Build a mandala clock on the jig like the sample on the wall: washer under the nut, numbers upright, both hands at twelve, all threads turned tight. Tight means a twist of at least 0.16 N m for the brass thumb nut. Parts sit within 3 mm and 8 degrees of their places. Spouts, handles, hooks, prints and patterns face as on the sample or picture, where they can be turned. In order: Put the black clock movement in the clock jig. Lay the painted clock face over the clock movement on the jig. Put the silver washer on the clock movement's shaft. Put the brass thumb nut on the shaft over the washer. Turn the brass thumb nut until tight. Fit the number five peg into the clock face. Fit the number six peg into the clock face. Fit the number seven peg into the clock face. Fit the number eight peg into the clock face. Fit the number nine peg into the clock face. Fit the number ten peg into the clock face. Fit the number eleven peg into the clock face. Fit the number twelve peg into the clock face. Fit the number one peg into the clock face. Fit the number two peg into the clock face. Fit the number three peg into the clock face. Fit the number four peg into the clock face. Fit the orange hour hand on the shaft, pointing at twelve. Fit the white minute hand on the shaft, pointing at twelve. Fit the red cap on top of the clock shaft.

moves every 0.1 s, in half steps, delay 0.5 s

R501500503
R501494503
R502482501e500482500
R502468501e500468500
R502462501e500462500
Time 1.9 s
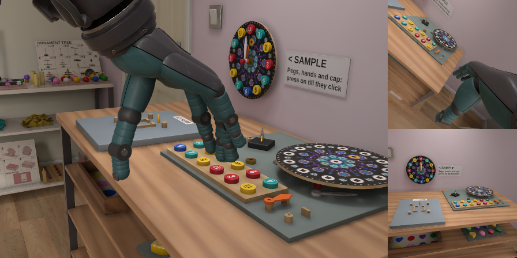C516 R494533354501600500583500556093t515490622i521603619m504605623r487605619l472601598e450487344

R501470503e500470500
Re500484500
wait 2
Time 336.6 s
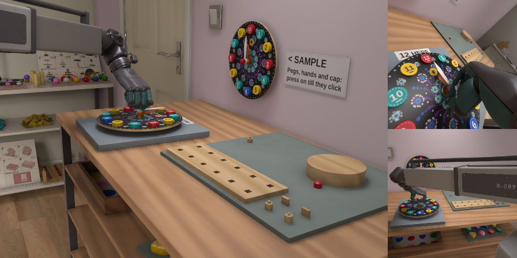C516 R459569552501600501577500436000t518538601i519560602m506536586r492531578l482532570e428517544

Rt500496502m500503506r499500504
R503496499t499494502l499501505
Rt500497501r500501503
R503498499l500501502
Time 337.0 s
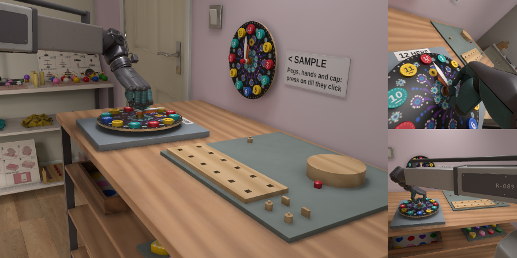C516 R459569552500600500577500436000t517540602i519558604m506534581r492530573l483531565e428516543

R506494496t500501500r500501501l500501502
R514488488t500499500i500502500l500501502
R534480466t500496500i499505500l500501502
R555476445t500492500i499508501
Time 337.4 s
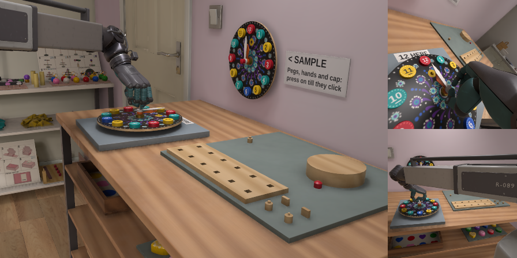C516 R459567552500600500577500436000t517537604i519558604m506536586r491530577l482531567e428515543

R575480425t500492500i499507501
R586488414498502499500
R590494410
R590498410
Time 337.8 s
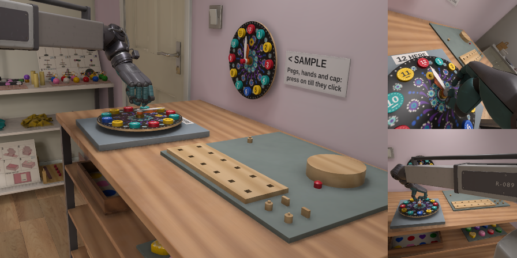C516 R462564549500600500577500436000t518535604i519560604m506536586r491531578l482532570e430512540

R590500410
R593502409
R593502409499502497500
R592502411
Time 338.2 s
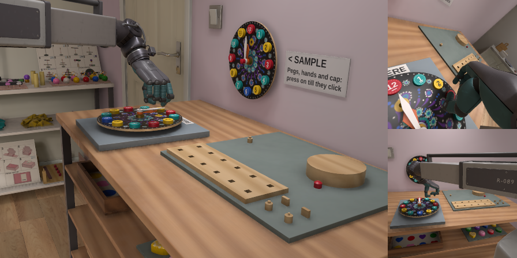C516 R477561534500600500576500435009t518528604i518567605m506536587r491531579l482532570e440510529

R590502410
R591504408
R591508408
R593510409
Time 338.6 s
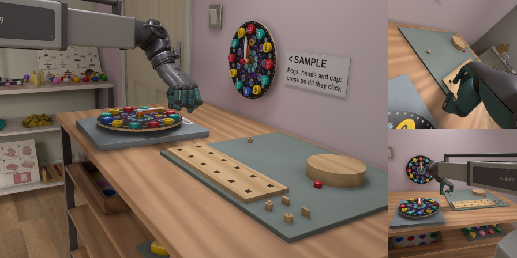C516 R496561515500600499576500435009t518528604i518567605m506536587r491531579l482532570e456510512

R592512411499502497500
R592512411
R589514412
R589516412
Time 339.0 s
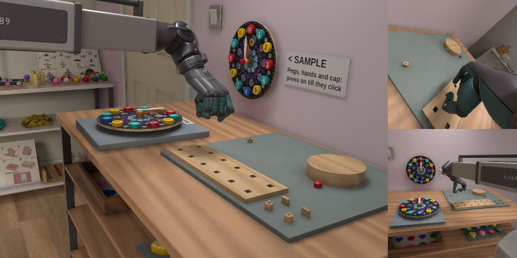C516 R515562496501600499576499435009t518528604i518567605m506536587r491531579l482532570e472510496

R588518413499500497500
R588520415
R585522416499502497500
R581524421
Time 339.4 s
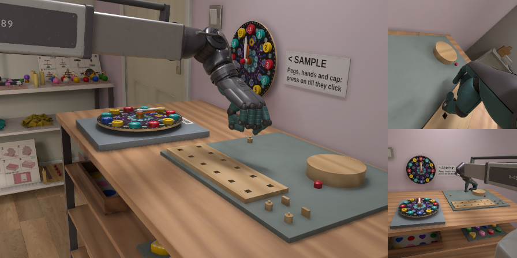C516 R534564476501600499575498434009t518528604i518567605m506536587r491531579l482532570e488512480

R565524438
R546522458
R525518478
R508512492
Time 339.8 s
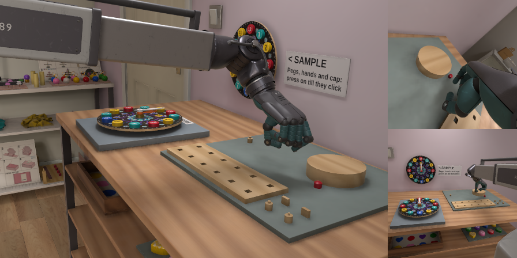C516 R553568458502600498575498434009t518528604i518567605m506536587r491531579l482532570e504516465

R502506501
hold
hold
R500500500
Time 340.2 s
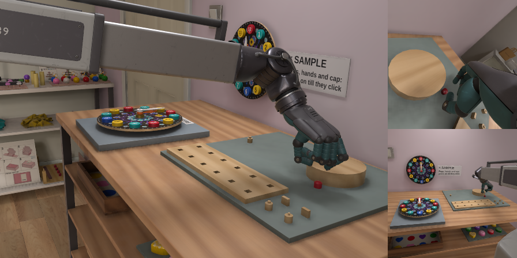C516 R565573446502600498575497433009t518528604i518567605m506536587r491531579l482532570e517520454

hold
hold
hold
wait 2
R499502502
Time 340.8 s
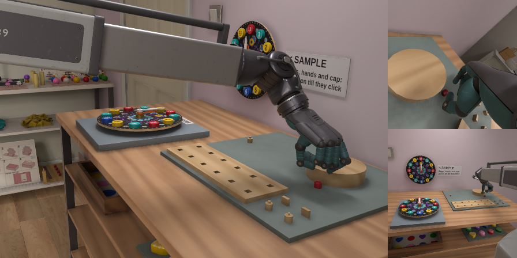C516 R565574446503600498574497433009t518528604i518567605m506536587r491531579l482532570e518522453

hold
R500500500
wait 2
R500506500
R500512500
R500520500
R501526498
R501530498
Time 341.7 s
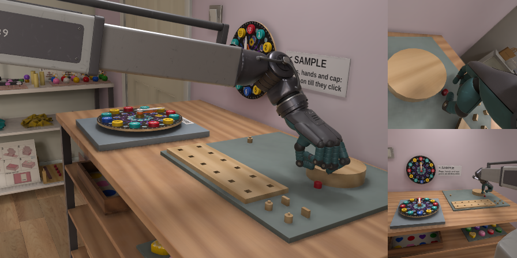C516 R565574446503600498574497433009t518528604i518567605m506536587r491531579l482532570e518522453

R501528498
R500522500
R500516500
R500510500
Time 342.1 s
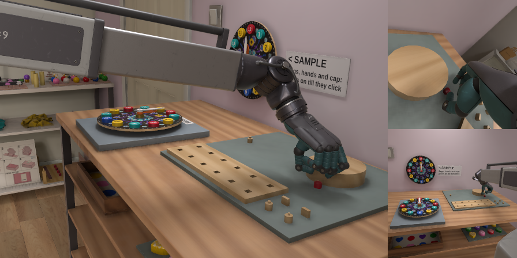C516 R565578446503600498574497433009t518528604i518567605m506536587r491531579l482532570e518525453

R500506500
Rt500502500i500499500
Rt500505500i500496500
hold
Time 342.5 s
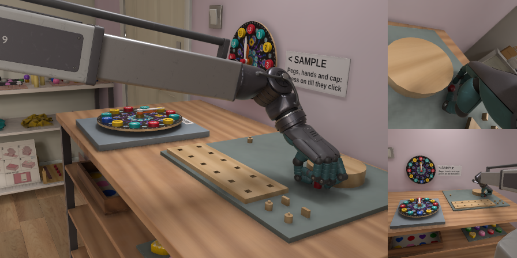C516 R565582445503600498574497433009t518528604i518567605m506536587r491531579l482532570e518529453

Ri500496500
Rt500502500i501496500
Ri501496500
Rt500502501i501496500
Rt500499500i500499500r500500499
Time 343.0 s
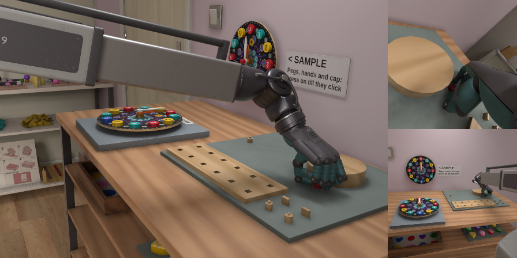C516 R565583445503600498574496433006t518530604i518565605m506536586r491531579l482532570e518529453

Rt500502498i500497498m500499497r500499496l501499498
Rt500504497i500495497m500498496l501499496
Rt501505498m500498496r500499496l502499496
Rt501506498i501494498m500498496r500499496l502499496
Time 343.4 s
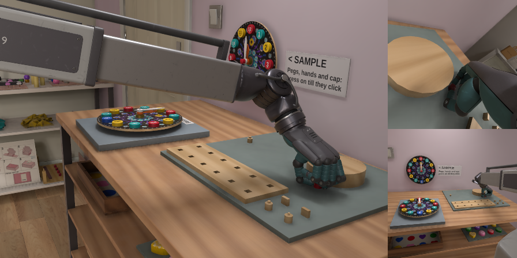C516 R565583445503600498574496433001t518533604i519561604m506536586r491531579l482532570e518530453

Rm500498496r500499496l501500496
Rt500505498m500499496r500499496l501499496
Rm500499496r500499496l501499496
Rm500499496r500499496l501500496
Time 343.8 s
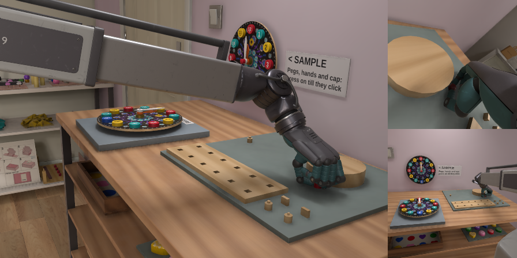C516 R565583445503600498574497433000t518534603i519561603m506535584r491531576l482531567e518530453

R502502501m500499496r500499496
R502498501m500499496r500499496
R502490501m500499496r500500496l500500498
R499480502m500500496r500500496
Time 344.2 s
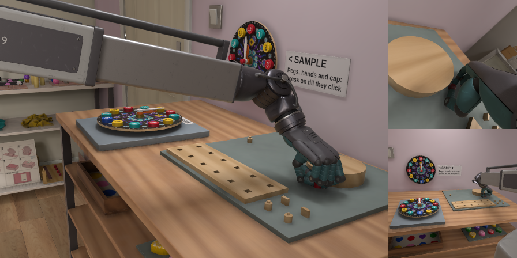C516 R565583446503600498574497433000t518534603i519561604m507533579r491530572l484531562e517530453

R489468511500498500500
R477462523500494500500m500501498r500500497
R455456546499490502500
R435452566499488502500
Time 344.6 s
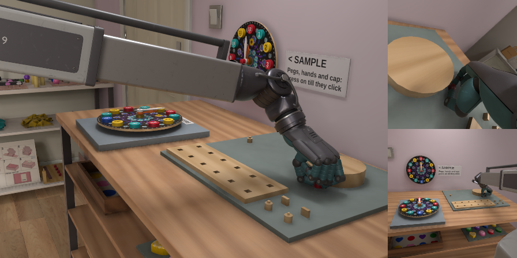C516 R565583446503600498574497433000t518535604i518561604m507532574r492528568l484531558e518529453

R420460582500486500500
R413474589502484501500
R410482590501484503500
R410486590501486503500
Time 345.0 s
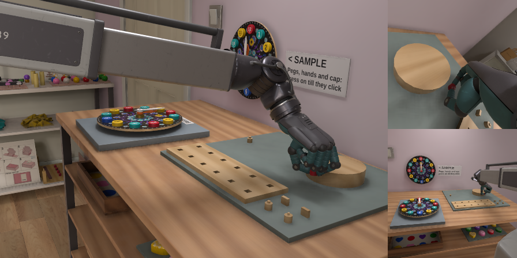C516 R559574451502600498577497436000t518534604i518561604m507532571r492528565l483531556e512522456

R411486593501486503500
R411486593501484503500
R409486594502484501500
R409486592502484501500
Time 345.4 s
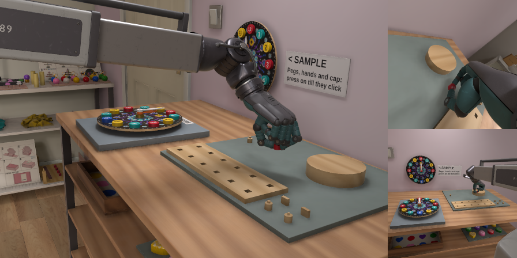C516 R544568466503600498583497444000t518534604i518561604m507533570r492528565l483531556e498517465

R409486592501484503500
R411488593501484503500
R411488593501484503500
R411488593501484503500
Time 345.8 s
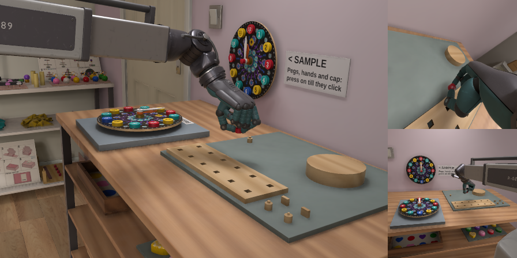C516 R522565489503600499589497455000t518534604i518561604m507533570r492528565l483531556e476513482

R411490593501484503500
R411494593501484503500
R412496591501484503500
R410498590501484503500
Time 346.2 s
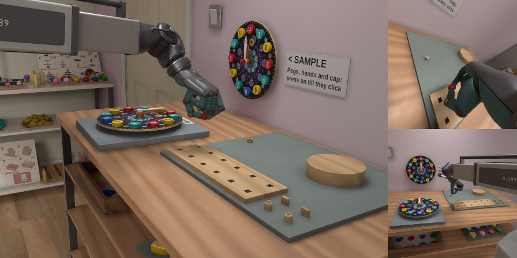C516 R505562506502600499593497464000t518534604i518561604m507533570r492528565l483531556e462511492

R409500592501484503500
R415502590501486503500
R426504578501488503500
R442508560501490503500
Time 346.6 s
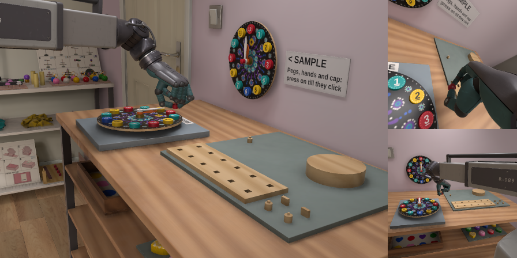C516 R485560526502600499597498475000t518534604i518561604m507533570r492528565l483531556e446509506

R468510534501492503500
R488508514
hold
hold
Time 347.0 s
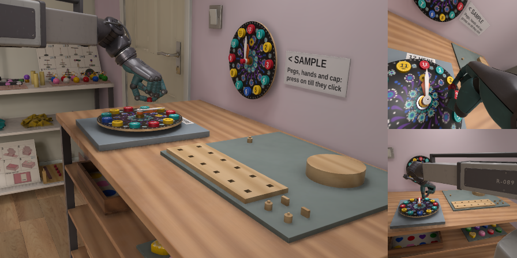C516 R466560545501600499599499486000t518534604i518561604m507533570r492528565l483531556e430509521

hold
hold
hold
hold
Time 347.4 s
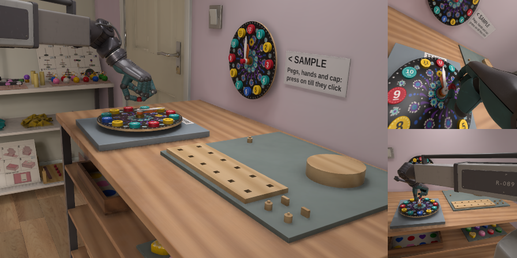C516 R459562552500600499599500490000t518534604i518561604m507533570r492528565l483531556e423510527

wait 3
R503500499
hold
hold
R503504499
R503510499501500498500
R503516499
R503520499
R503518497498500499500
R503516497
R503512499
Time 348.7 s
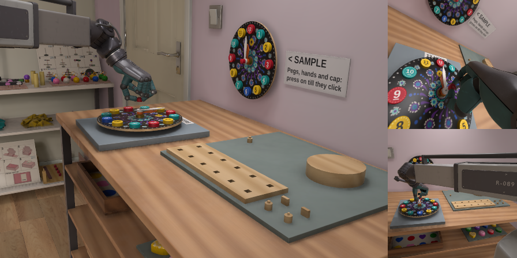C516 R459562552500600500599500490000t518534604i518561604m507533570r492528565l483531556e423510527

R502508501
hold
hold
hold
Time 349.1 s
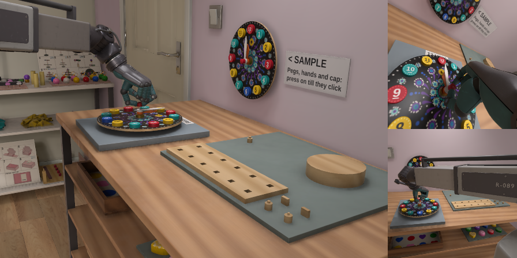C516 R460566552501600499599499490000t518534604i518561604m507533570r492528565l483531556e423514527

hold
hold
hold
hold
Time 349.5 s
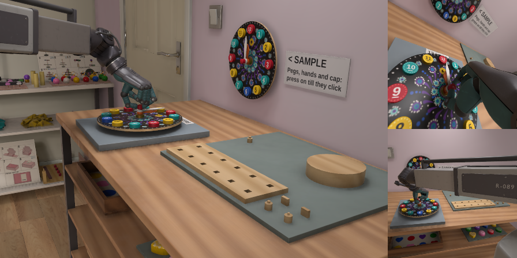C516 R460568552501600499599499490000t518535604i518561604m507533570r492528565l483531556e423515527

Rt500502499i501496499
Rt500501500i500501500r500500499
Rt500499500r500500499
Rr499500500
Rt500498500i500501500r499500500
Rt500498500r500500499
Rt500496500i499503500r500500499
Rt500497500
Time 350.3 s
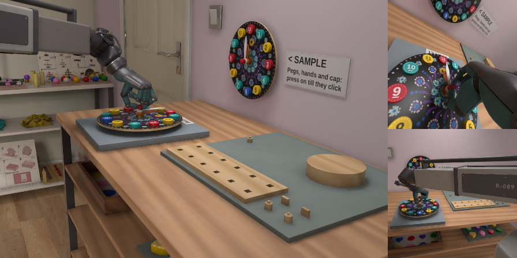C516 R459568552501600499599499490000t518534604i518563605m507533570r492528565l483531556e423515527

Rt500499500m500501506r500500503l499500504
Rm500502510l499500505
R503492499m500502511r500502506l499501510
R502476501502500501500i500499500m500502506r500502506l500501506
R502472501t500503500i501497500m499502508r500503508l500502509
R503484499501500503500t500505500i501495499
Rl500501505
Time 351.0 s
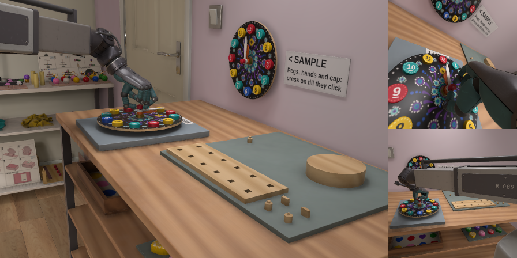C516 R460568552501600499599499490005t518530604i518566605m507533571r492528566l483531557e423516527

Ri500495499
Ri500496499
Rt499501500i500496499
Rt500502500i501496499
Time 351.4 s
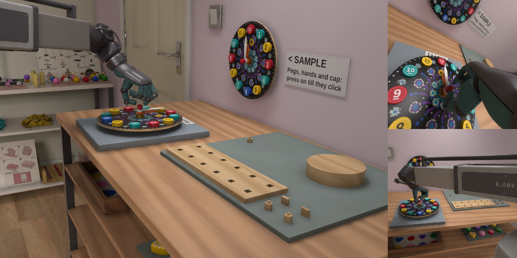C516 R459564552501600500600499490004t518531604i518565605m507535582r492530574l482531566e423512527

Rt500503500i501496499
Rt500504500i501496499
Ri500497499
Rt500503500i500498500
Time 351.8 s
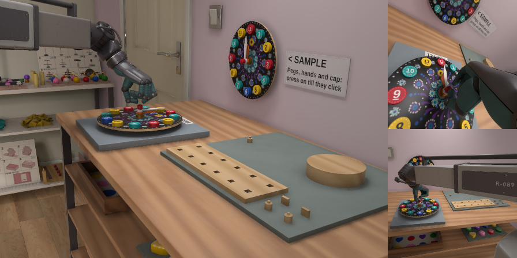C516 R460564552500600500600500490000t518536604i519559604m506536587r492532578l482532570e424512527

Rt500503500
R503502499
R503510499t500503500
R503516499
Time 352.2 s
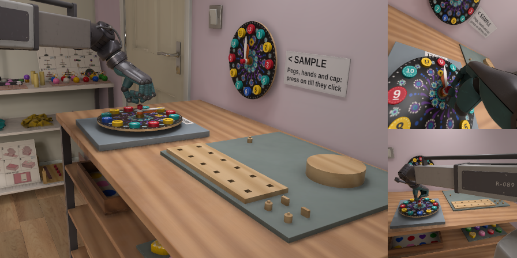C516 R460564552500600500600500490000t518539604i520554602m506536587r492532578l482532570e424512527

R501522498t500499499
R503530499t501501499i501496498m500500498r500499498l501500499
R502538501t501504498i501494497m501498496r500499496l501499496
R502538501t501506498i501493497m501498496l502499496
Rm500498496r500499496l502499496
